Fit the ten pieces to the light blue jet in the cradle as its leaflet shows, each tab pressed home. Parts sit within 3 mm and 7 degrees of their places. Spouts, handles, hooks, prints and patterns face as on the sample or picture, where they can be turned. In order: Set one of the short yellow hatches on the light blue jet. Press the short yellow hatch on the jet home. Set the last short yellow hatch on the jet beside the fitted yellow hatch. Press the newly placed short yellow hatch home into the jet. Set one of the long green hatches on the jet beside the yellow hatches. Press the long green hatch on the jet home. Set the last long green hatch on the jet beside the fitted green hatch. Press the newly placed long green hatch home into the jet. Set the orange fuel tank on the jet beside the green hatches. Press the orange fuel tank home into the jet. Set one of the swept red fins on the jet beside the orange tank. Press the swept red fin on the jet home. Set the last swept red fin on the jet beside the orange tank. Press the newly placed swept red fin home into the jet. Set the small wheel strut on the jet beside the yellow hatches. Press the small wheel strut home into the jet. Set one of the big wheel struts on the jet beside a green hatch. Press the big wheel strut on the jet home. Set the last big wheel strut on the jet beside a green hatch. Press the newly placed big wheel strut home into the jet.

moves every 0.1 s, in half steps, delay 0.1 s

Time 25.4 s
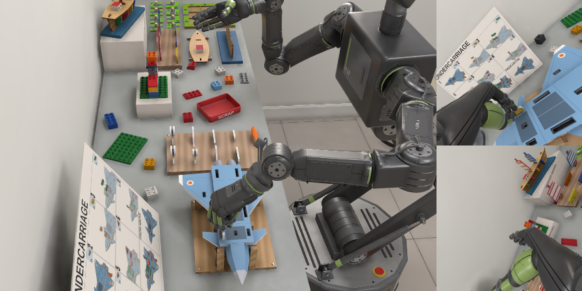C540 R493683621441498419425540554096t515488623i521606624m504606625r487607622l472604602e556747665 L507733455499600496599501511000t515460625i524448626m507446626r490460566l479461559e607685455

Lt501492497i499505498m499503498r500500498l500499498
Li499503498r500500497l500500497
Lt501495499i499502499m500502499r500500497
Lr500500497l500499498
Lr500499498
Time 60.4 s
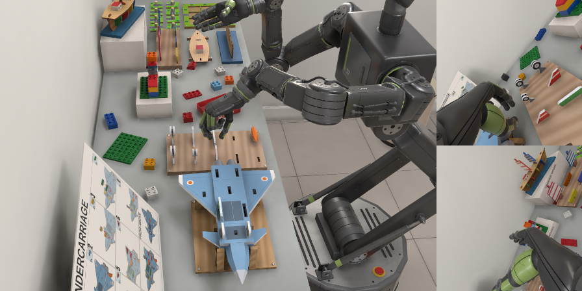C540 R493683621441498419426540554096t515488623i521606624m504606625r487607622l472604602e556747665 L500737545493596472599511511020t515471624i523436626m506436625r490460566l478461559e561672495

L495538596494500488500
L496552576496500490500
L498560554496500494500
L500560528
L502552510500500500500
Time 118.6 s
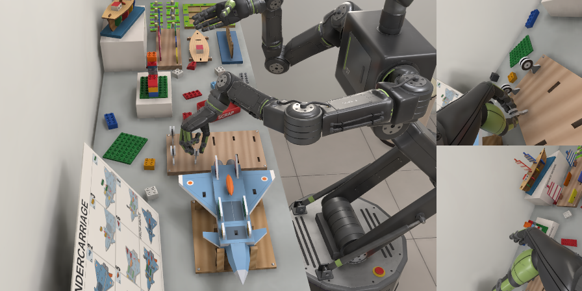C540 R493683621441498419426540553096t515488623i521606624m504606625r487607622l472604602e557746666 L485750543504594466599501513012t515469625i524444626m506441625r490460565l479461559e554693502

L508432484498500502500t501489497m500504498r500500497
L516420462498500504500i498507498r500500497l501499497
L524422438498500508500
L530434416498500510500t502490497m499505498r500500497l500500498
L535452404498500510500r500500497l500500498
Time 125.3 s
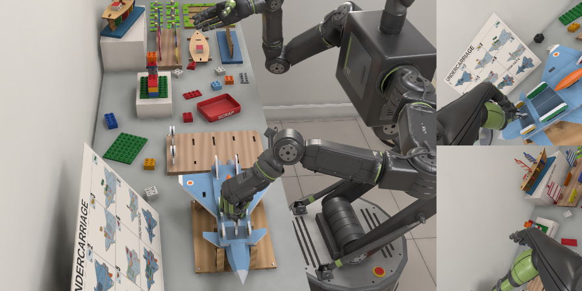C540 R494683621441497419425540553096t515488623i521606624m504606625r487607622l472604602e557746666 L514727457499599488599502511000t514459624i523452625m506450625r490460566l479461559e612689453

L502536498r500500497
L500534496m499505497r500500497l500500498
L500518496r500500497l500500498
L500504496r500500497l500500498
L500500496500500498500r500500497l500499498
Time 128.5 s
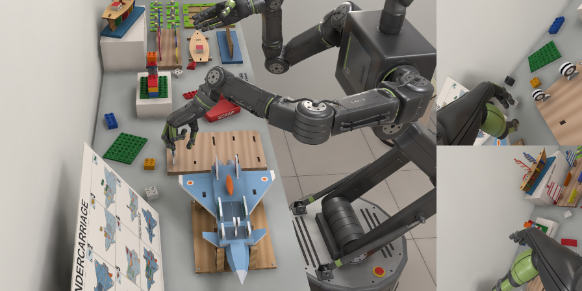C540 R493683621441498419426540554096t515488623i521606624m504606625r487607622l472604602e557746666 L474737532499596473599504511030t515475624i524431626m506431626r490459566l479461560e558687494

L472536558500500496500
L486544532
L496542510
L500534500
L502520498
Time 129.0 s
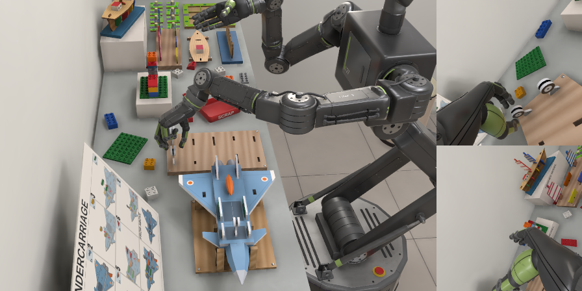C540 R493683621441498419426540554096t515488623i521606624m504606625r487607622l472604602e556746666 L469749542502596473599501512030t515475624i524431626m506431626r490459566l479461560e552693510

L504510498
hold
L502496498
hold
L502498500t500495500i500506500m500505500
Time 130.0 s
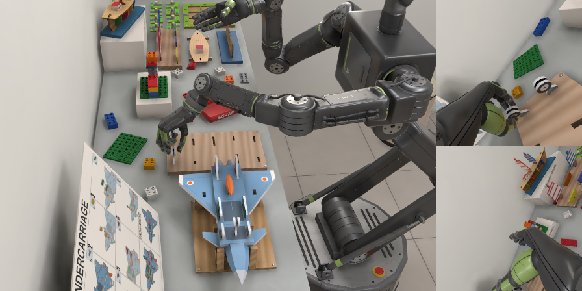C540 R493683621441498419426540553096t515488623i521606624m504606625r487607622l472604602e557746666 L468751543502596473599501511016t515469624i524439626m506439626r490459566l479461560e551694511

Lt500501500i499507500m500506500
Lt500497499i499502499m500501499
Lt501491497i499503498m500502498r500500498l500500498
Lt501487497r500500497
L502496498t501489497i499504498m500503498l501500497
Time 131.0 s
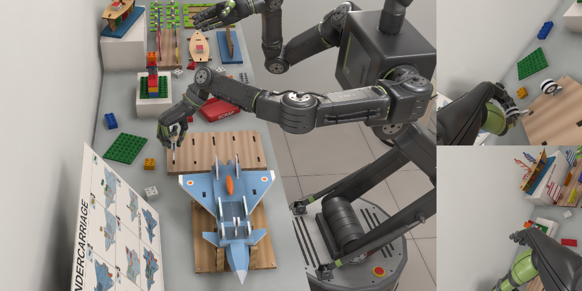C540 R493683621441498419425540553096t515488623i521606624m504606625r487607622l472604602e557746666 L469743542501596473599502511011t515468624i524442625m506442625r490459560l479460555e552691510

L534432432500500510500r500499497l500499498
L540444416500500508500
L545458408500500506500
L545468406r499499498l500499498
L545472404500500498500
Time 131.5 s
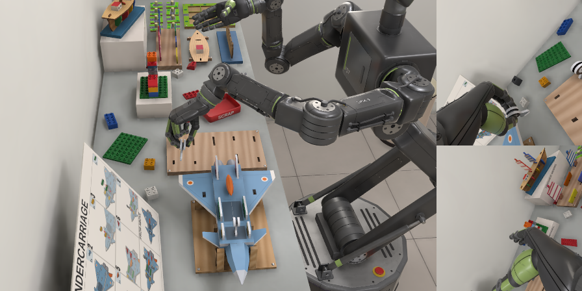C540 R493683621441498419425540553096t515488623i521606624m504606625r487607622l472604602e557746666 L478729522494596473599510511011t515468624i524442625m506442625r491459557l479459553e561683489

L545474404500500492500
L543476406500500488500
L538482414502500488500
L534490426502500492500
L528504442500500494500
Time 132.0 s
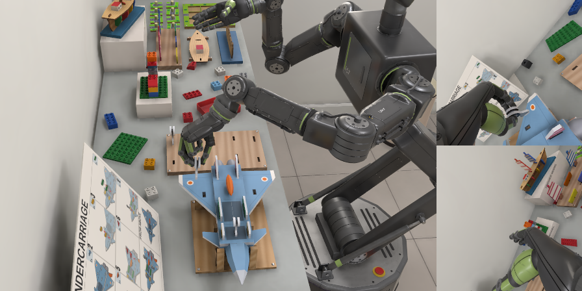C540 R493683621441498419425540553096t515488623i521606624m504606625r487607622l472604602e557746666 L490723496501597474599502511011t515468624i524442625m506442625r490458556l478458551e578681470

L520514460
L512520480
L504518496
L502508502
hold
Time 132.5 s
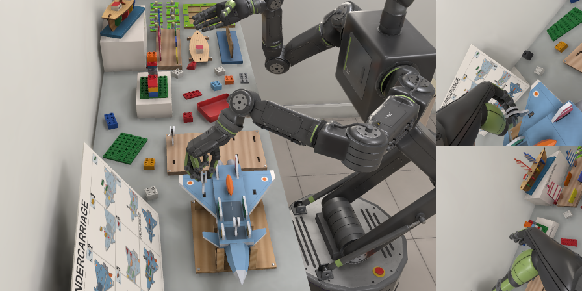C540 R493683621441498419425540554096t515488623i521606624m504606625r487607622l472604602e557746666 L493727490502596474599501511011t515468624i524442625m506442625r490458556l478458551e582683467

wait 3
L502498500
hold
hold
L504504500500498498500
L506510502
L504510504500498498500
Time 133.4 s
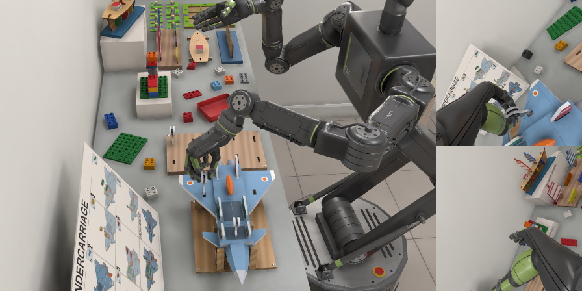C540 R493683621441498419425540554096t515488623i521606624m504606625r487607622l472604602e557746666 L493728490503596474599500512011t515468624i524442625m506442625r490458556l478458551e582683467

L502506502
L502502500
L502504500
L502506500
L502508502
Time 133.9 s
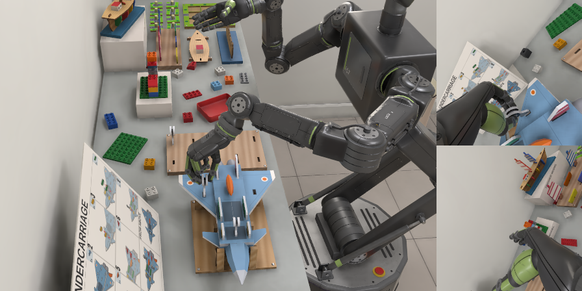C540 R493683621441498419425540554096t515488623i521606624m504606625r487607622l472604602e557746666 L493730490504596474599499512011t515468624i524442625m506442625r490458556l478458551e581684468

hold
L502500500
Lt502491497i499505498r500499500
hold
Lt501493498i499504499m500503499
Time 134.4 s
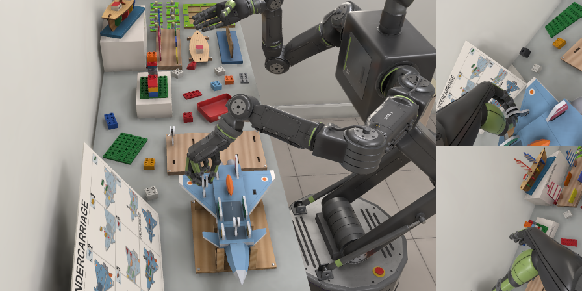C540 R493683621441498419425540554096t515488623i521606624m504606625r487607622l472604602e557746666 L493732490504596474599499512011t516468624i524442625m506442625r490458556l478458551e581684468

L502500502t500498500i500501500m500501500
Lt499501500i500499500m500499500r500501500
Lt500503500i500497500m500497500
L502496500t500504500i500496500m500495500
L502488500504500500500
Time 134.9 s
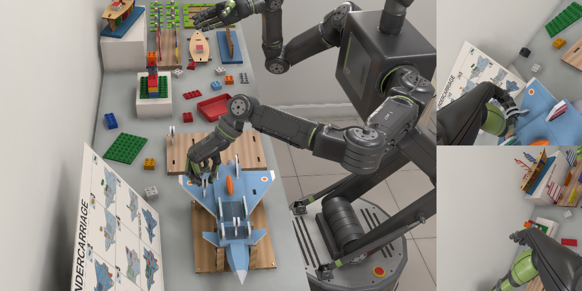C540 R493683621441498419425540554096t515488623i521606624m504606625r487607622l472604602e557746666 L493732491504596474599499512016t515470624i524440626m507439626r490458556l478458551e581684468

L502478498508500502500t500501500i500496500m500496500r500500503l500501503
L502470498512502504500t500499500r500501503
L504466498514502504500i499498500r500501507l501503504
L502476498512502502500l501501504
L502490500r500500503l500500503
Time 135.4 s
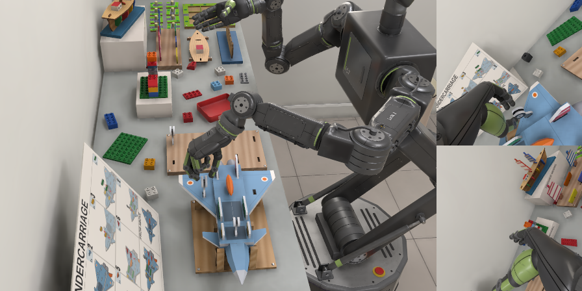C540 R493683621441498419425540554096t515488623i521606624m504606625r487607622l472604602e557746666 L493726490501598482599501511022t515472624i524435626m507435626r490460561l479461555e584683466

Lr500500502l500500503
Lr500500502
Lt500496500i500506500m500506500r500500503l501500502
L502498502504498500500
L502498504508498502500t500496500i500506499m500506499l500500501
Lt500496500i500506499m500506499
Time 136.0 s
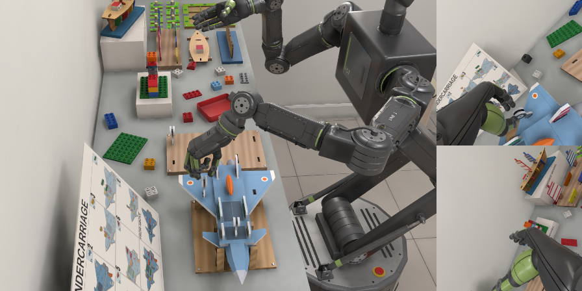C540 R493683621441498419425540554096t515488623i521606624m504606625r487607622l472604602e557746666 L493726491502599486599500511013t515468624i523440626m507440626r490459566l479461559e585684465

L502498502i500505500m500505500
Lt499496500i500504500m500505500
L502500502t499496500i500505500m500505500
L502502502t500496500m500504500
L502506500t500496500i500503500
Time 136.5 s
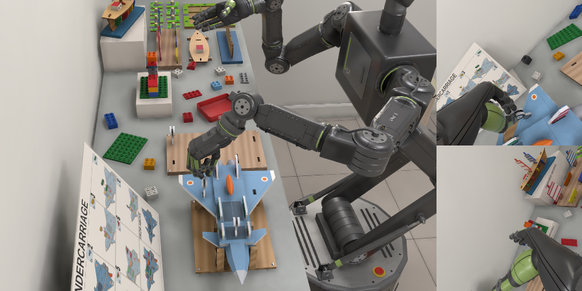C540 R493683621441498419425540554096t515488623i521606624m504606625r487607622l472604602e557746666 L493726491501599487599501512002t515463624i524447625m507447625r490459566l478461560e585684465

L502514500t500496500
L502522500
L504532500500500498500t501495499i500502500m499503499r500500499l501500499
L504538498t501490497i499504499m499505498r500500497l501500497
L504540496t502486495i498505498m499506497
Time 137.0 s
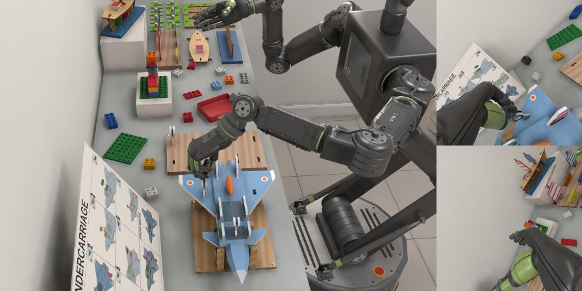C540 R494683621441497419425540553096t515488623i521606624m504606625r487607622l472604602e557746666 L493727492499599487599502511000t514460625i523451625m506450625r490459566l479461560e585685465

L502536494i498506497m500506497r500500497l501500497
L502520492r500500497l501500497
L502504492r500500497
L502502494
L502502496r500500497l500500498
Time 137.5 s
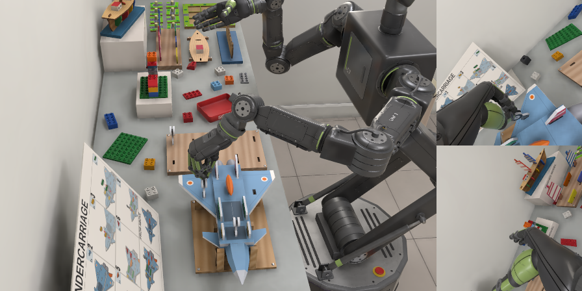C540 R493683621441498419426540553096t515488623i521606624m504606625r487607622l472604602e557746666 L493727492501599488599501511000t514459624i523452625m507451625r490460561l480461555e584685465

Ll500500498
Lr500499497
L502500498t502488496i499505499l500499499
L502484500t502495497i500499500m499500499r499500501l500500501
L500470508t501507499i502488501m500489500r500501504l501501502
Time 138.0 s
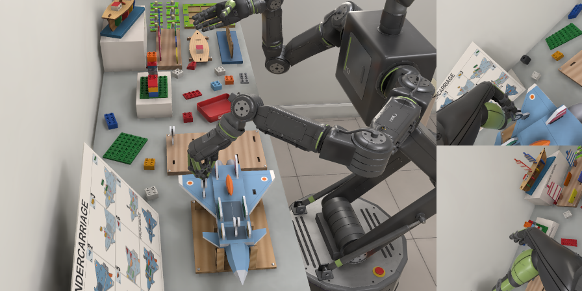C540 R493683621441498419425540553096t515488623i521606624m504606625r487607622l472604602e557746666 L493727492501599488599500511000t514458624i523452625m507451625r491459558l479460552e584685465

L490468534498500502500t501516500i502480501m500482500r500501508l500500504
L482480560498500504500t500516502i501483501m500483501r500500506l500500504
L474498582498500508500t500511501i499490500l500501503
L469510592496500510500r500500502l500501502
L467520596494500512500r500500501l500500502
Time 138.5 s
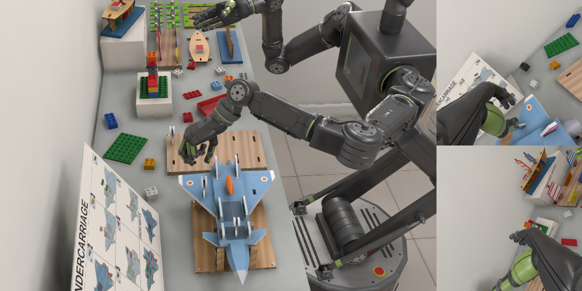C540 R493683621441498419426540554096t515488623i521606624m504606625r487607622l472604602e557746666 L488723505497599486599504511028t515474624i524432626m506431625r490460565l479462558e575683473

L469522596494498512500
L469524596494498510500
L467522596494500506500
L467524596492500500500
L467524594492500496500
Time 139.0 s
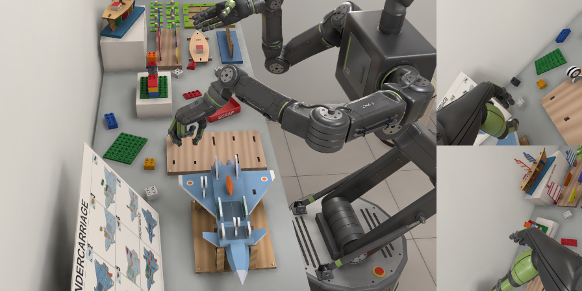C540 R493683621441498419426540554096t515488623i521606624m504606625r487607622l472604602e556746666 L480729528491598481599512512029t515475624i524432626m506431625r490460566l479461559e563684486

L467522594494500492500
L465524594494500490500
L467526592494500490500
L470528588496500490500
L474532574498500492500
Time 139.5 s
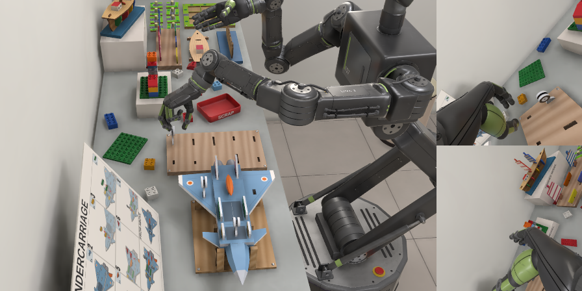C540 R493683621441498419426540554096t515488623i521606624m504606625r487607622l472604602e556746666 L469737555500597474599503512029t515475624i524432626m506431625r490460566l479461559e550688522

L480538558
L488542532500500500500
L498542510
L502534498e500532506
L502522496e502528500
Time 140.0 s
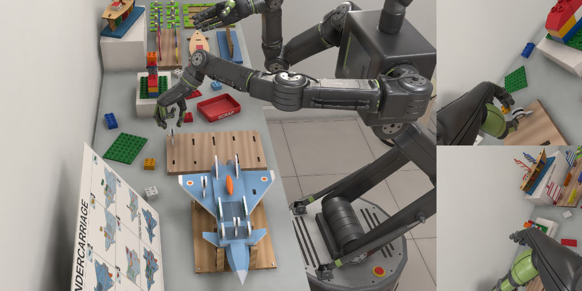C540 R493683621441498419426540554096t515488623i521606624m504606625r487607622l472604602e556746666 L465748566503596473599500512029t515475624i524432626m506431625r490460566l479461559e549695535

L502510496
hold
hold
hold
hold
hold
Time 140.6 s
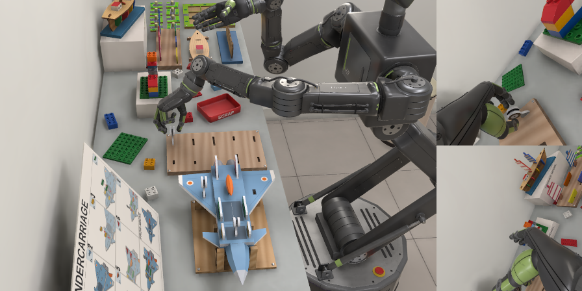C540 R493683621441498419425540553096t515488623i521606624m504606625r487607622l472604602e556746666 L465751566503596474599500512029t515475624i524432626m506431625r490460566l479461559e549697535

L504498498
L504498496
hold
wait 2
L506500500t500495500i500506500m500505500
L506502502
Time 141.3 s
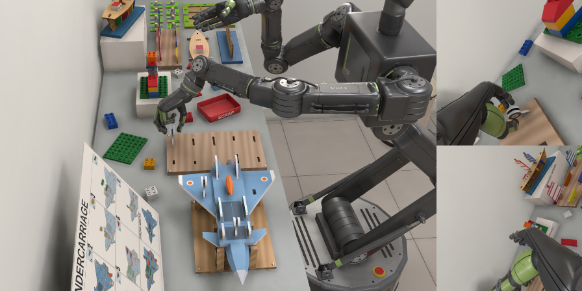C540 R493683621441498419425540553096t515488623i521606624m504606625r487607622l472604602e556746666 L465751566503596474599500512029t515475624i524432626m506431625r490460566l479461559e549697534

L506502500i500506500m500505500
Lt500496500i500506500m500505500
Li500506500m500505500
Lt500497500i500506500m500505500
Lt500501500i500502499m500505500
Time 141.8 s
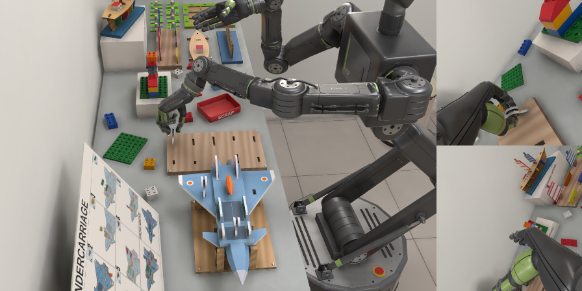C540 R493683621441498419425540553096t515488623i521606624m504606625r487607622l472604602e556746666 L466751566503596474599500512014t515469624i524441626m506439626r490460566l479461559e549697534

L502496498t500499500i499503499m500501500
L502486498t500494499i499504499m500501499r500500499
L504472498t501488497i499505499m500502498r500500497l501499498
L508450492i499505498m500504498
L514434484500500502500t501489497i499507498m500505498r500500497l501500497
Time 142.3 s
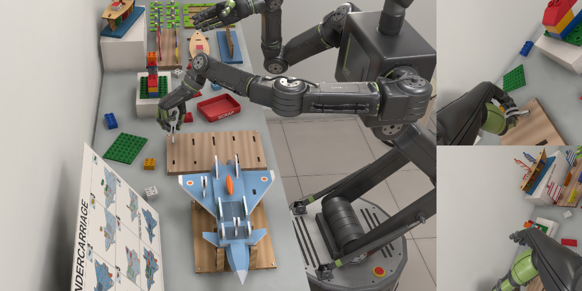C540 R493683621441498419426540553096t515488623i521606624m504606625r487607622l472604602e556746666 L466748566503596474599500512012t515468624i524443626m507441625r490460564l479461558e549696533

L528426466500500504500r500500497l500500498
L544428448500500506500r500500497l500500498
L558438432500500508500m499505498r500500497l500500498
L566450424502500510500e529478386
L570460420502498510500r500500497l500499498e537486390
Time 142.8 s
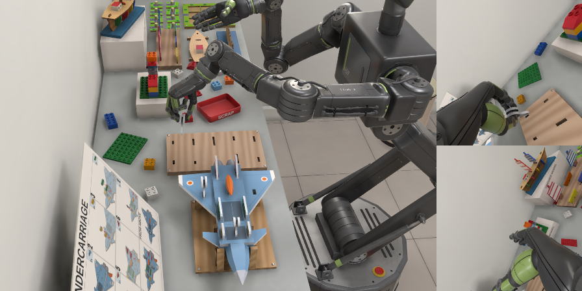C540 R493683621441498419425540553096t515488623i521606624m504606625r487607622l472604602e556746666 L478729552496596474599508511011t515468624i525443626m506441625r491460560l479460554e553685508

L570464418500498510500e545488396
L570468418500500506500r499499498l500499498
L570468418500500504500
L570468418
L568466418500500498500r500498499l500499499
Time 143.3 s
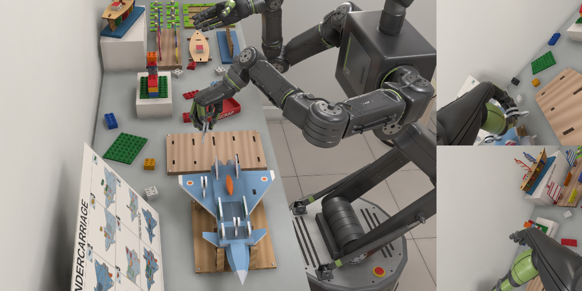C540 R493683621441498419425540553096t515488623i521606624m504606625r487607622l472604602e556746666 L496720530489596474598514512011t515468624i525443626m506441625r490460557l478459552e567681482

L568468418500500494500
L568468418500500490500
L568468418500500488500
L566470418500500486500
L566486420502500486500
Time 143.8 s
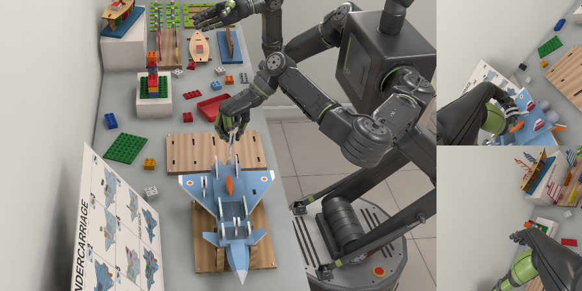C540 R493683621441498419425540553096t515488623i521606624m504606625r487607622l472604602e556746666 L513713511495596474599508512011t515468624i525443626m506441625r490458556l478458551e583679467

L564504422500500488500
L552532438500500490500
L536554458500500492500
L520560478
L510554492
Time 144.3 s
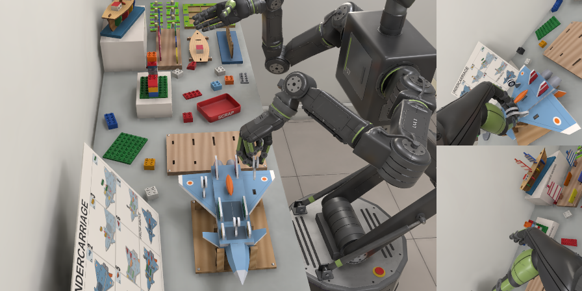C540 R493683621441498419425540554096t515488623i521606624m504606625r487607622l472604602e556746666 L526720495504597475599499511011t515468624i525443626m506441625r490458556l478458551e601684457

L504538500
L502524500
L502512502
L502502502
hold
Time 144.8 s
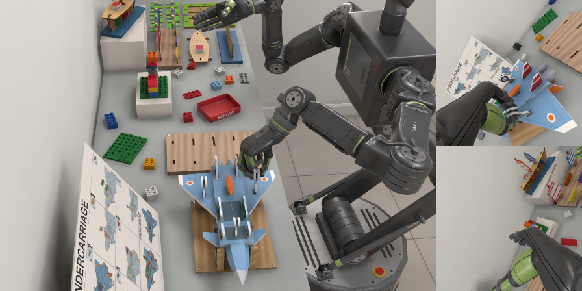C540 R493683621441498419425540554096t515488623i521606624m504606625r487607622l472604602e556746666 L527728494504597474599499512011t515468624i525443626m506441625r490458556l478458551e603688456

hold
hold
Lt502490497r500499499
L500496504
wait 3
L502502500502492500500
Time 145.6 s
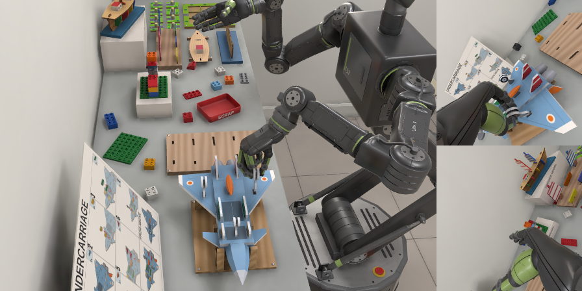C540 R493683621441498419425540554096t515488623i521606624m504606625r487607622l472604602e556746666 L527728494504597474599499511011t515468624i525443626m506442625r490457556l478458551e603687456

L500506500504484500500
L500508500
L500506502
L502504502
L502502502
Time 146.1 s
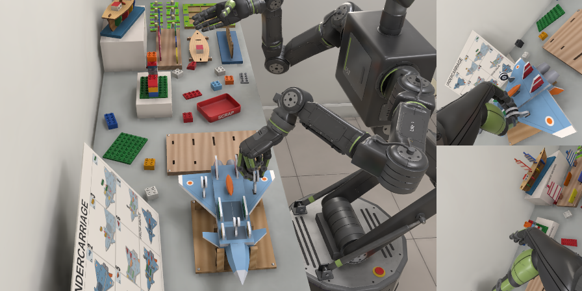C540 R493683621441498419426540554096t515488623i521606624m504606625r487607622l472604602e556746666 L526730494506597477598498519011t515468624i525443626m506442625r490457556l478458551e602688456

L502506500
L502508500
hold
L502500502
hold
